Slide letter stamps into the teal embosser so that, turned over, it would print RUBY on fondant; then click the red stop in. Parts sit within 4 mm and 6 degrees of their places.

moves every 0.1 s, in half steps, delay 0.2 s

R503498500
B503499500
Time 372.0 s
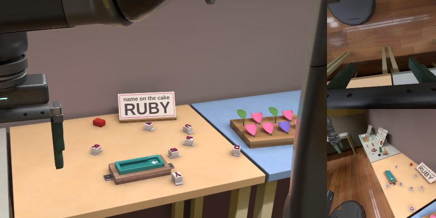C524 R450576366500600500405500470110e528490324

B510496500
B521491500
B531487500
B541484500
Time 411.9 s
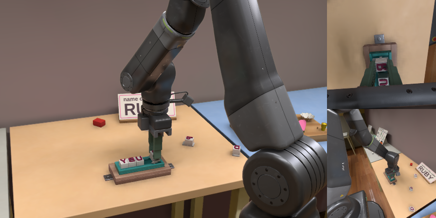C524 R497637481500600500537500407022e520500436

R497502498
R491500495
R488500493
R486500492
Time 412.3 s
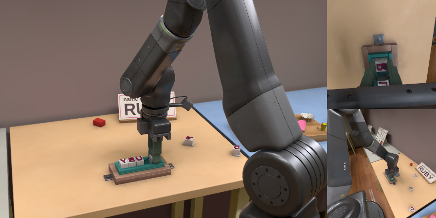C524 R497639481500600500537500407022e519502437

R485500493
R485500493
R488500493
R492500494
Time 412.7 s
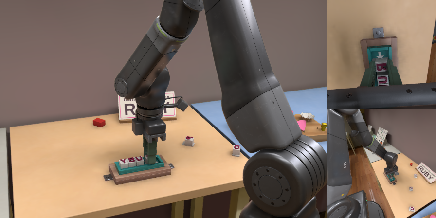C524 R493639480500600500537500407022e517502436

hold
hold
hold
R502500501500500500527
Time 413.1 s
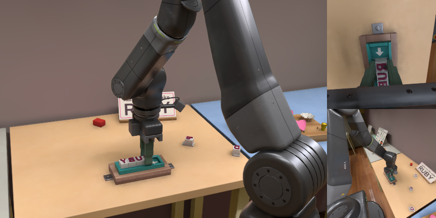C524 R492639479500600500537500407022e516502436

hold
hold
hold
hold
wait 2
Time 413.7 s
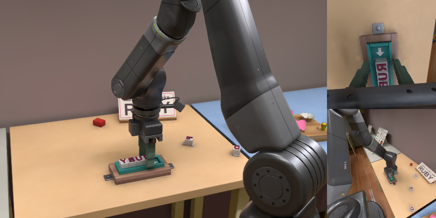C524 R492639479500600500537500407049e516502436

hold
R499474504500494500511
R493450512500488500500
R478450538500482500500
R461466566500480500500
R451484581500478500500
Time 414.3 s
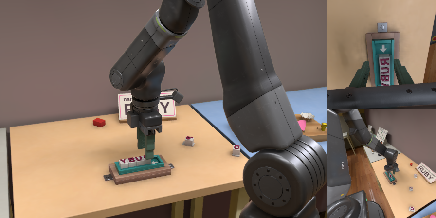C524 R491634480500600500541500409049e519500434

R449494584500478500500
R450502586500478500500
R452504584502478501500
R450506583502478501500
